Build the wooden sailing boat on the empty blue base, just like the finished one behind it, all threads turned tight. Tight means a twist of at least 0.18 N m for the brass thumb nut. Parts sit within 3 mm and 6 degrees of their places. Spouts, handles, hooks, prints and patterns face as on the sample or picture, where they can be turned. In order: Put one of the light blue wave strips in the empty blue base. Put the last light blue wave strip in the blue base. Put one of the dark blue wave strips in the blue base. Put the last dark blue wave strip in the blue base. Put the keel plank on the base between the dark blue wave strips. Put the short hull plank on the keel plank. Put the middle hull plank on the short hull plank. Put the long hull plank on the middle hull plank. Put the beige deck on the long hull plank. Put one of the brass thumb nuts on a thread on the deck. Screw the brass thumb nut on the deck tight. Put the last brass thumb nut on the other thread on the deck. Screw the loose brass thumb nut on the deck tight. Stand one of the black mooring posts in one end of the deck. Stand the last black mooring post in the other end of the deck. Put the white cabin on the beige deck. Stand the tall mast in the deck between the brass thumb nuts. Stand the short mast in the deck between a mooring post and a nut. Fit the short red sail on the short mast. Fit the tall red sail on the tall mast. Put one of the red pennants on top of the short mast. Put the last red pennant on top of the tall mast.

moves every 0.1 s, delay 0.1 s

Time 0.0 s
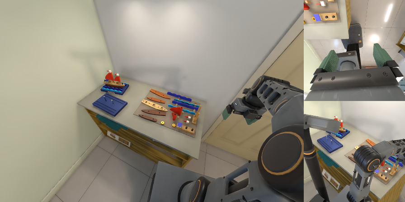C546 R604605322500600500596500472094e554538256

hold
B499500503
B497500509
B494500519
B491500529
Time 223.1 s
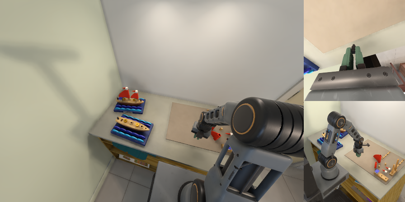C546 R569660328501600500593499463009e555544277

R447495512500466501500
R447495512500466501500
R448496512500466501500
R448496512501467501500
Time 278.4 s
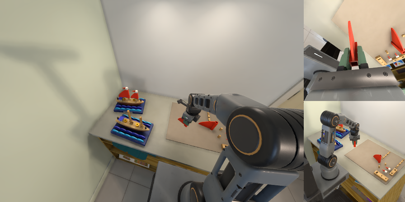C546 R551637340501600500572499570018e548540269

R448482506500488500500
R449482506500488500500
R448483506500489501500
R448483507500489501500
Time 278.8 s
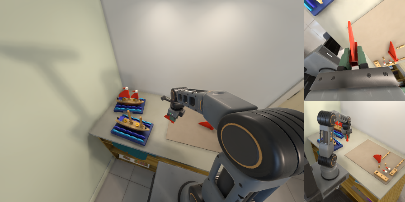C546 R529629342501600500558499581018e543541269

R448483507500490501500
R448483506500491500500
R448483506500491500500
R448484506500491501500
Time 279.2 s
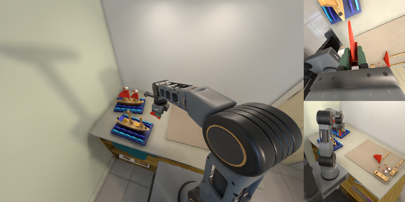C546 R506621345501600500546499589018e537542273

R449486506500492501500
R451490506500494500500
R465506504500496500500
R482520502500498501500
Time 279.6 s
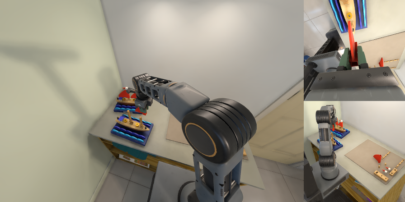C546 R485616347501600500536499593018e528547279

R495516501500499501500
R499506500
hold
hold
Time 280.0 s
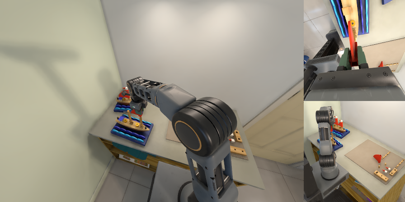C546 R482622347500600500535500594018e527548280

hold
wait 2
R501503500
R501506499
R500507499
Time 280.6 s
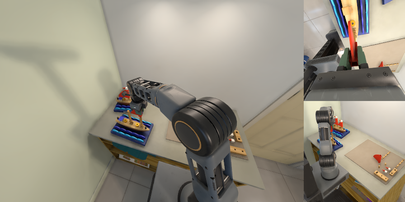C546 R482623347500600500535500594018e527548280

R500506500
R500507500
R500507500
hold
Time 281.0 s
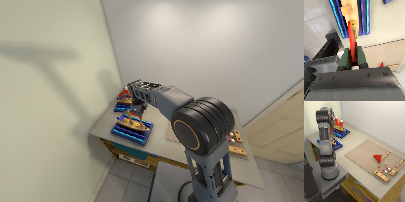C546 R482626347500600500535500594018e526548281

hold
hold
R500512500
R500524500
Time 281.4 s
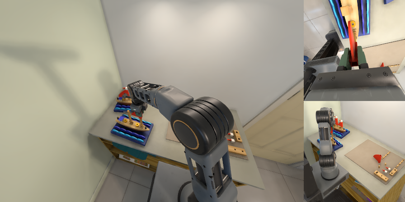C546 R482628347500600500535500594018e526549281

R500529500
R500528499
R501528499
R500527500
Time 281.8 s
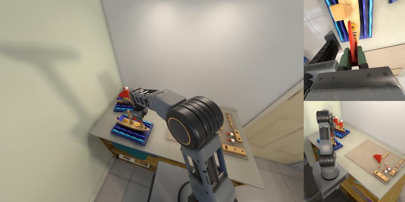C546 R482641347500600500535500594018e523551285

R500522500
R500515500
R501507500
R501502500
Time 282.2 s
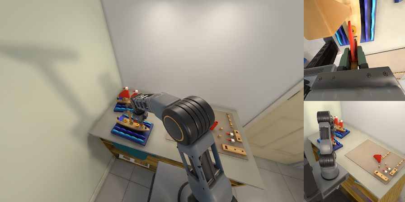C546 R482648347500600500535500594018e522554287

hold
hold
R500501499500500500511
hold
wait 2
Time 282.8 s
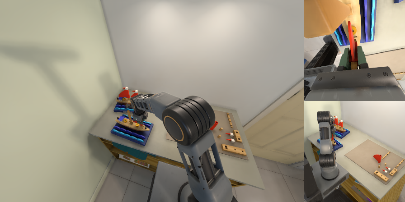C546 R482648347500600501535499594026e522553287

hold
hold
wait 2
R501487501
R500475501500500500506
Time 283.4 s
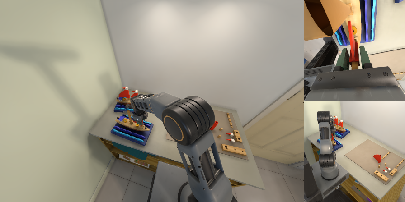C546 R482647347500600500535500594029e522553286

R500469500
R502469500
R515471501
R530476501
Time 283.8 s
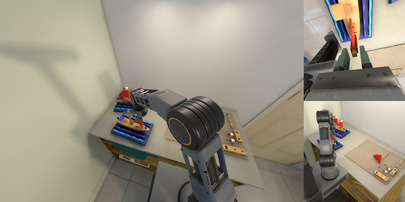C546 R483634347500600501535499594031e527549282

R544489502
R551502503499501500500
R554508503499502500500
R554509503500502499500
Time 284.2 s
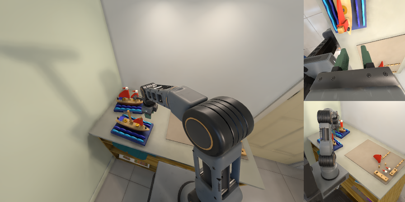C546 R502631348500600500536500593035e535545278

R554509503500502499500
R554508503500503499500
R554508502500504500500
R554508502500504500500
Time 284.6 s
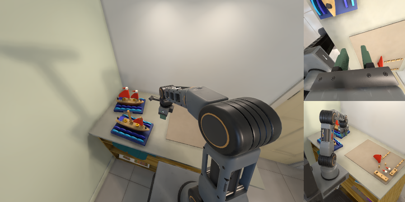C546 R526635349500600500539500592035e543543277

R554509503500503499500
R554509503500503499500
R555508503500504499500
R555508503500504499500
